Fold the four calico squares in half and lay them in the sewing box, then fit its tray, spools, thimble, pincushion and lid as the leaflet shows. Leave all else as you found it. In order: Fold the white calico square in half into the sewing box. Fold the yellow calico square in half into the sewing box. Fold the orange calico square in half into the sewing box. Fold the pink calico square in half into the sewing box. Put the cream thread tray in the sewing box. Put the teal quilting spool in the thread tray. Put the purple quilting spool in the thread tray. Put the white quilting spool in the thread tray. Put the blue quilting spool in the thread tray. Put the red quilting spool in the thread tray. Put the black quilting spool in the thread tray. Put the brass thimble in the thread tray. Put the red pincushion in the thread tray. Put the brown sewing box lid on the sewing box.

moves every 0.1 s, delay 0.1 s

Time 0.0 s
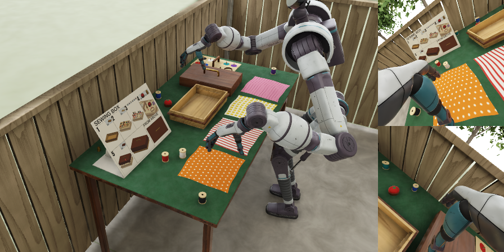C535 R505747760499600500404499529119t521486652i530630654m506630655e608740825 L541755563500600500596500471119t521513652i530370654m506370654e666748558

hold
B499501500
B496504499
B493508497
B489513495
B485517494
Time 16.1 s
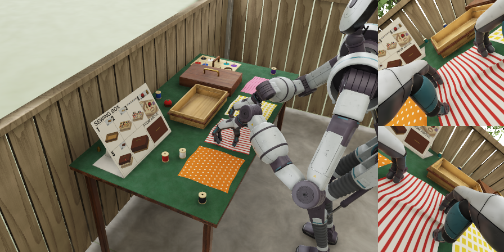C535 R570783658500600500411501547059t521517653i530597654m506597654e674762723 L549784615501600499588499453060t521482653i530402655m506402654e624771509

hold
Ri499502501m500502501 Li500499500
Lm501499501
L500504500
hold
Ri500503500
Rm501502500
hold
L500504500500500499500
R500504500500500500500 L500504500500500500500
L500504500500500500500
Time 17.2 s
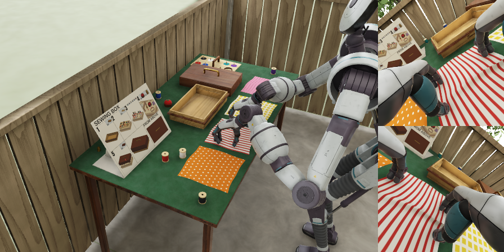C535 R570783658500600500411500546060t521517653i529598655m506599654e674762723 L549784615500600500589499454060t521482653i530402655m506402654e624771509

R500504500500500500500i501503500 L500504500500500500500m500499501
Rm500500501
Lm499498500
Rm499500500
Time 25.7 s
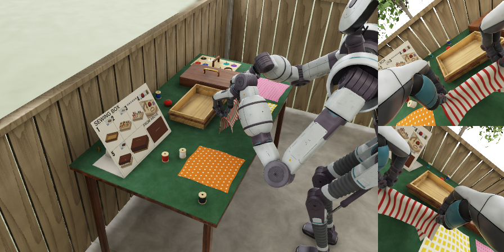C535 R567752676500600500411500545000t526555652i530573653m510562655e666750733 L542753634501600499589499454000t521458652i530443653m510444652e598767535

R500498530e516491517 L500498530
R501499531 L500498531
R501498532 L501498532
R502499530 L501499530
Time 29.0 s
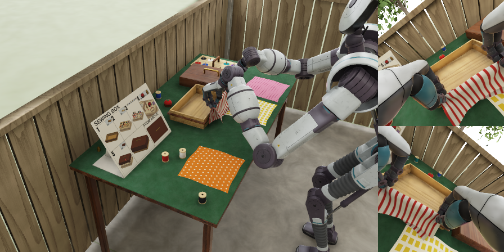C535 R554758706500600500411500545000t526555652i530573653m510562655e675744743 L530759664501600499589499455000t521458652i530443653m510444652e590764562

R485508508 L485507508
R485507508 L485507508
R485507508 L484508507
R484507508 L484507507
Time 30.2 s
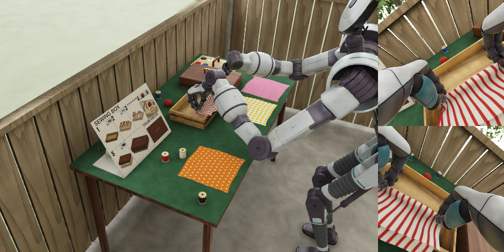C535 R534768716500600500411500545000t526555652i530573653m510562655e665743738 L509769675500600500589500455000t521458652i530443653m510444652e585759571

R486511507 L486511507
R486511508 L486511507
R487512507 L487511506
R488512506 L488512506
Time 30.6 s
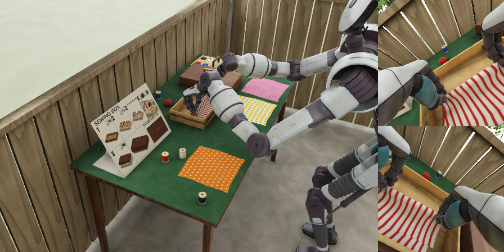C535 R528773720500600500411500545000t526555652i530573653m510562655e661743736 L503774678500600500589500455000t521458652i530443653m510444652e584758574

R489511505 L489511505
R491509505 L491509504
R495506504 L494506503
R497503502 L497504502
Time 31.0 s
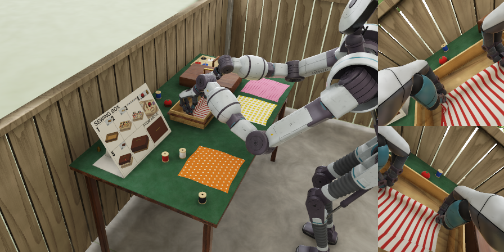C535 R523777722500600500411500545000t526555652i530573653m510562655e658743734 L498779680500600500589500455000t521458652i530443653m510444652e583757577

L499501501
hold
R500500500
hold
hold
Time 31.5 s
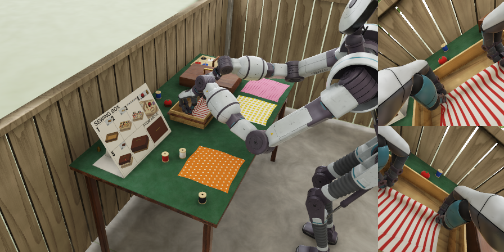C535 R522778723500600500411500545000t526555652i530573653m510562655e658743733 L497780681500600500589500455000t521458652i530443653m510444652e583756577

R501498499 L500499500
R501495499 L500497500
R502492498 L501495499
R503489497 L501493499e497496497
R505486496 L502492499
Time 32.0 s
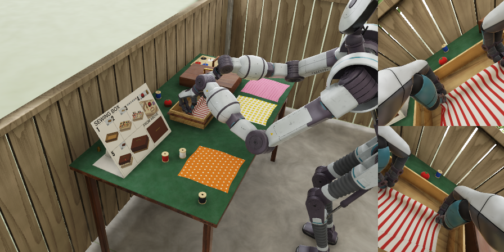C535 R523776722500600500411500545000t526555652i530573653m510562655e658743734 L497778680500600500589500455000t521458652i530443653m510444652e583756577

R506485495 L502491499
R507487495e501496505 L503493498
R506487495e501495505 L502492499
R507488495500501499500e501497504 L503492499
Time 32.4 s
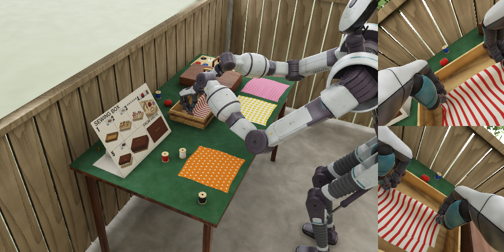C535 R525771720500600500411500545000t526555652i530573653m510562655e659742735 L498775680500600500589500455000t521458652i530443653m510444652e582755576

R508489493 L503493498
R509490493 L503494497
R509490492 L504492498
R510491492 L505494498
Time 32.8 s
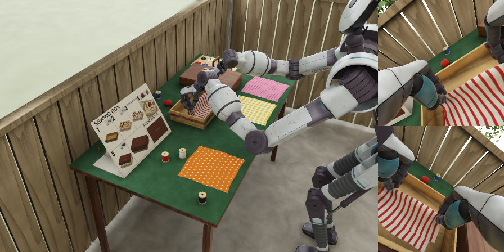C535 R528765717500600500411500546000t526555652i530573653m510562655e659741737 L499772679500600500589500455000t521458652i530443653m510444652e582755576

R511491492 L505495498
R512492492 L505494497
R512493492 L505494497
R511494493 L505496497
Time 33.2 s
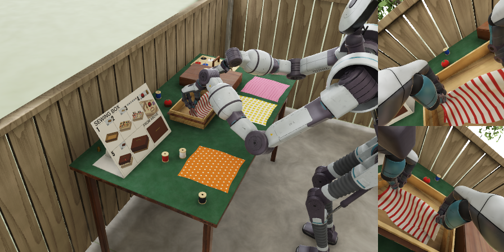C535 R533762714500600500411500546000t526555652i530573653m510562655e662741737 L502769678500600500589500455000t521458652i530443653m510444652e582756575

R510496493 L504497498
R507498495 L503497499
R504499497
hold
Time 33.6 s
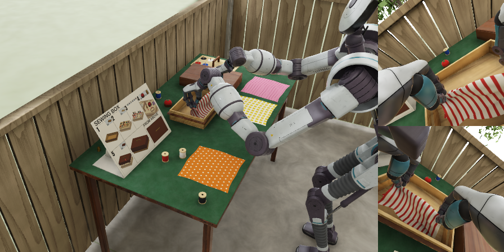C535 R538760711500600500411500546000t526555652i530573653m510562655e664742738 L504767677500600500589500455000t521458652i530443653m510444652e582756574

hold
L500500500
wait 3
R499501501 L499501500
R497503502 L499502501
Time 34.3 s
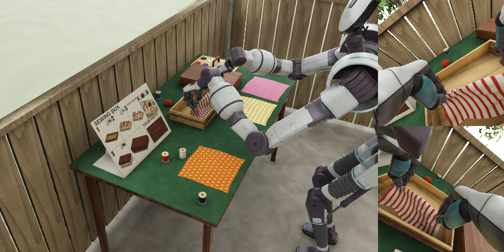C535 R538760711500600500411500546000t526555652i530573653m510562655e664742738 L504767677500600500589500455000t521458652i530443653m510444652e582756574

R495506503 L498503502
R494508504 L496504502
R494510505500499501500 L495505502
R493511505 L495506503
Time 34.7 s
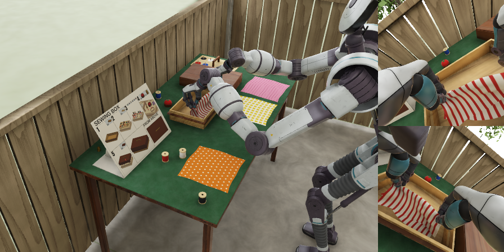C535 R536762712501600500411501546000t526555652i530573653m510562655e663742738 L503769678500600500589500455000t521458652i530443653m510444652e582756575

R493512505e499499500 L496507503
R492511505 L496507502
R493512506 L496508502
R494513504 L496509502
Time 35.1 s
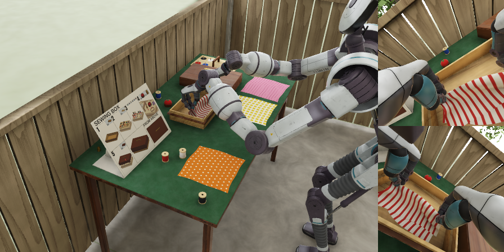C535 R533767714500600500411500545000t526555652i530573653m510562655e663742737 L501771679500600500589500455000t521458652i530443653m510444652e582756576

R494513505 L496509502
R494512505 L496508502
R494513504 L497509502
R494513504 L497510502
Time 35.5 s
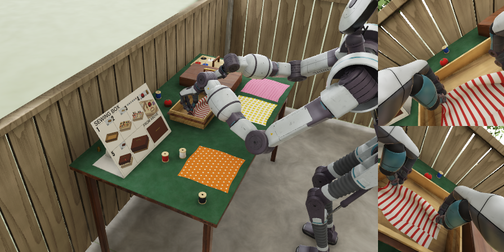C535 R530772716500600500411500545000t526555652i530573653m510562655e662744736 L499775680500600500589500455000t521458652i530443653m510444652e583756577

R495511504 L498509501
R496509503 L498507501
R498507501 L499505501
R499504501 L499503501
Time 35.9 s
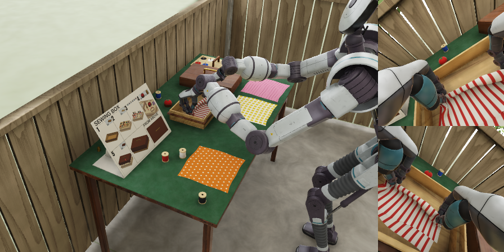C535 R528777718500600500411500545000t526555652i530573653m510562655e662745734 L498779680500600500589500455000t521458652i530443653m510444652e583756577

hold
hold
hold
hold
R499498500 L500498499500500499500
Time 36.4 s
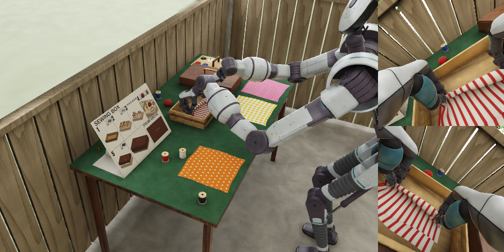C535 R527778718500600500411500545000t526555652i530573653m510562655e662745734 L497780681500600500589500455000t521458652i530443653m510444652e583756577

R500496500 L501494499
R500492499500500499500 L502489499
R501489499 L503486498499500499500
R501486499499500499500 L504483497499500498500
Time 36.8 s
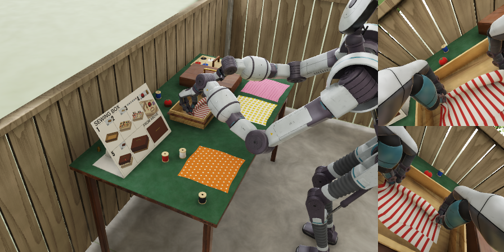C535 R527776718500600500411500545000t526555652i530573653m510562655e661745734 L498776680501600500589499455000t521458652i530443653m510444652e583756577

R502486500499500498500 L505482497499500498500
R502486499499500498500 L506483497499500498500
R503487498499500498500 L507483496499500498500
R503488498499500498500e497492504 L508484496499500498500e495495497
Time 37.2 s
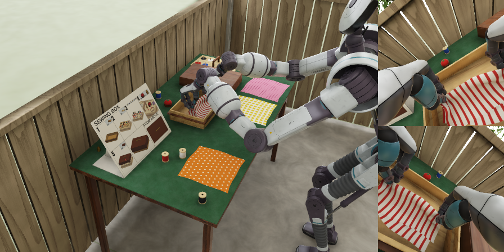C535 R529770718503600499411503545000t526555652i530573653m510562655e660742735 L501769679504600499589496455000t521458652i530443653m509444652e581754578

R504487498499500498500 L508485496499500498500
R505488498499500498500 L508485495499500498500
R507490498499500498500 L511487495499500498500
R508490497499500498500 L513488494499500498500
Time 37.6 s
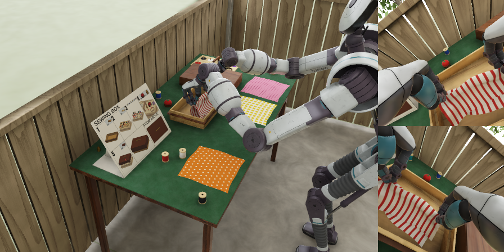C535 R531765716505600497411506545000t526555652i530573653m510562655e659740737 L504762676506600497589494455000t521456652i530446652m510442653e579752576

R508489496 L512487493499500498500
R509490495499500498500 L513488493
R511491496 L515489494499500499500
R510493496 L514491494499500499500
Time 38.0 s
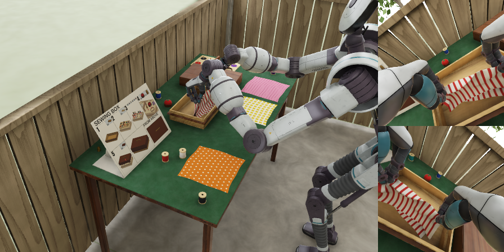C535 R535760714507600496411508545000t526555652i530573653m510562655e659739738 L510757673508600497589491455000t521456652i530445652m510442653e580753575

R509495496499500498500 L514492497499501498500
R507496497 L509495497
R504497499 L506497499
hold
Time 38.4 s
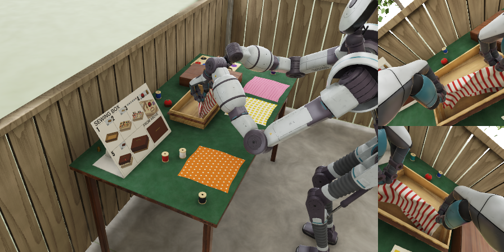C535 R538758713509599495411510545000t526555652i530573653m510562655e660739739 L515754671509599495589490455000t520455652i530445652m510442654e580753574

hold
R500500500
hold
hold
